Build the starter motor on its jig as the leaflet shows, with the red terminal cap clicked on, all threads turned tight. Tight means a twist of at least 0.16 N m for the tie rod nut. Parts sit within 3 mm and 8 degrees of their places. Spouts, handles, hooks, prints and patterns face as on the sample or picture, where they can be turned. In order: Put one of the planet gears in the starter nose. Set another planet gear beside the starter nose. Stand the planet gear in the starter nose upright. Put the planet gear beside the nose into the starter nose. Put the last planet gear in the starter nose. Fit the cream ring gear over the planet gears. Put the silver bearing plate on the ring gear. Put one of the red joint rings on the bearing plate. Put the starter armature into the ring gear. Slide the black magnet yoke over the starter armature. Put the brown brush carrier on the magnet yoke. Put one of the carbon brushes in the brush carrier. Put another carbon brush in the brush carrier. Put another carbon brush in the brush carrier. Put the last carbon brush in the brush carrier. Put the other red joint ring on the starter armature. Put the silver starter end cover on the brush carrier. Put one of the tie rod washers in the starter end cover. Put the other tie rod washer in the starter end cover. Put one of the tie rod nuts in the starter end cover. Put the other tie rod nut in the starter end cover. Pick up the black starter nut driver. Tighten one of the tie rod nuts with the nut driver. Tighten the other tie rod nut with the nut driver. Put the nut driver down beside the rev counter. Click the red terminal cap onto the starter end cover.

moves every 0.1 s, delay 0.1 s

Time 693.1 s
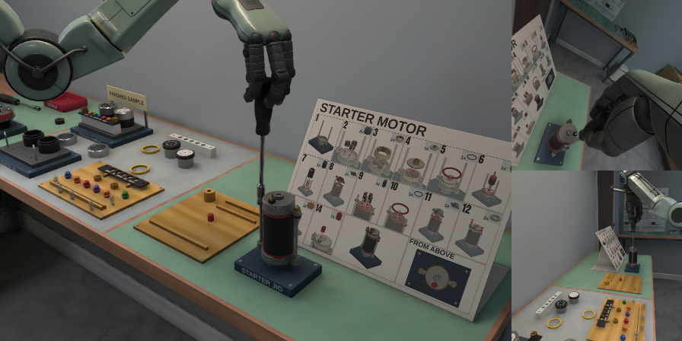C525 R502567457500600500556500417027t518540648i528582650m505590650r484563643e412556458

R497500501500478500500
R495500500500466500500
R493500499500458500500
R493500498501455500500
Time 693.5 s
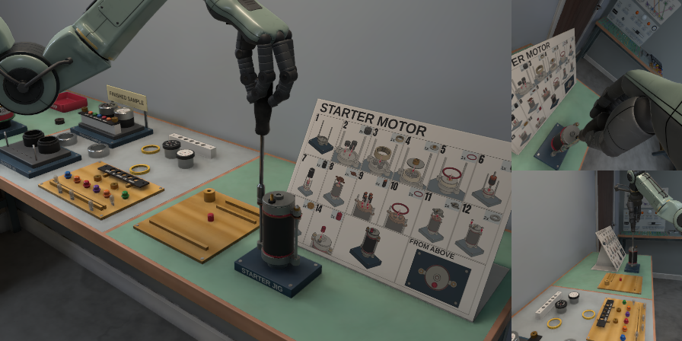C525 R500567458500600500588500452027t518540648i528582650m505590650r484563643e405562452

R494500498501455500500
R495500497501456500500
R496500497501456500500
R496501496501455500500
